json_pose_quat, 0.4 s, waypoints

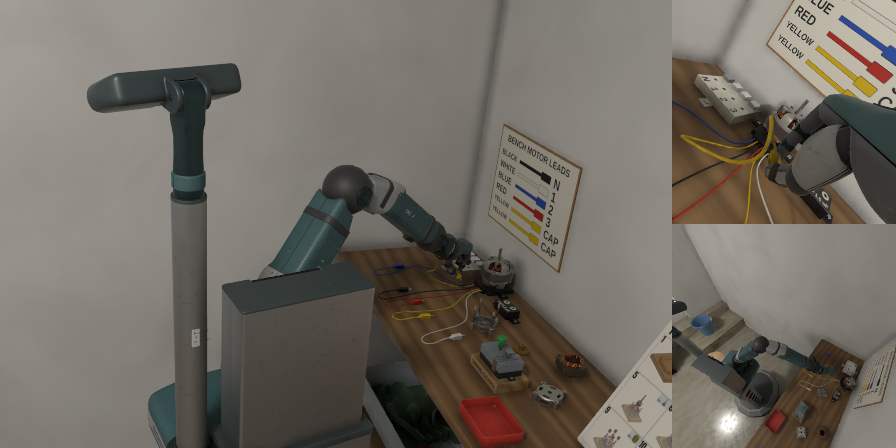R 280 -658 92, 18 -27 -95, 16 -94 30, 1, tips 15 36 123, 16 59 125, 7 45 63. Base. Camera -1005 475 943, 79 -46 -40, -48 -88 7
{"arm": {"position": [0.280, -0.658, 0.092], "rotation": [0.146, 0.982, 0.092, 0.077], "gripper": 0.001, "thumb": [0.015, 0.036, 0.123], "index": [0.016, 0.059, 0.125], "middle": [0.007, 0.045, 0.063]}, "base": [0.000, 0.000, 0.000]}

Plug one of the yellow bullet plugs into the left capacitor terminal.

{"arm": {"position": [0.209, -0.685, 0.108], "rotation": [0.115, 0.958, -0.134, 0.225], "gripper": 0.000, "thumb": [0.016, 0.043, 0.121], "index": [0.017, 0.052, 0.123]}}
